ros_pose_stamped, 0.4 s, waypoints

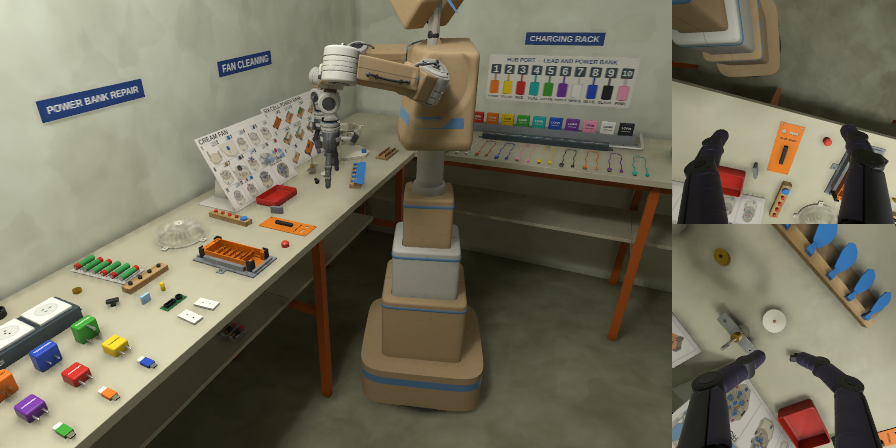R 449 -188 968, 0 1 -100, -71 71 0, 35, tips 0 -30 145, 0 22 145. L 315 278 1049, 1 0 -100, 0 100 0, 126, tips 0 75 146, 0 -74 147. Base. Camera 28 1648 1587, 18 -87 -46, -98 -18 -4
right_pose: {position: {x: 0.4493, y: -0.1878, z: 0.9679}, orientation: {x: -0.383, y: 0.924, z: 0.004, w: 0.003}}
right_gripper: {position: 0.0352}
right_thumb: {thumb_x: 0.0000, thumb_y: -0.0297, thumb_z: 0.1453}
right_index: {index_x: 0.0000, index_y: 0.0220, index_z: 0.1451}
left_pose: {position: {x: 0.3145, y: 0.2782, z: 1.0487}, orientation: {x: 0.001, y: 1.000, z: -0.001, w: 0.003}}
left_gripper: {position: 0.1261}
left_thumb: {thumb_x: 0.0000, thumb_y: 0.0746, thumb_z: 0.1460}
left_index: {index_x: 0.0000, index_y: -0.0740, index_z: 0.1466}
base: {forward: 0.0000, left: 0.0000, turn_left: 0.000}

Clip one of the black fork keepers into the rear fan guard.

right_pose: {position: {x: 0.4570, y: -0.1218, z: 0.9289}, orientation: {x: -0.335, y: 0.942, z: -0.001, w: -0.001}}
right_gripper: {position: 0.0430}
right_thumb: {thumb_x: 0.0000, thumb_y: -0.0305, thumb_z: 0.1456}
right_index: {index_x: 0.0000, index_y: 0.0293, index_z: 0.1465}
left_pose: {position: {x: 0.3146, y: 0.2790, z: 1.0484}, orientation: {x: 0.001, y: 1.000, z: -0.002, w: 0.003}}
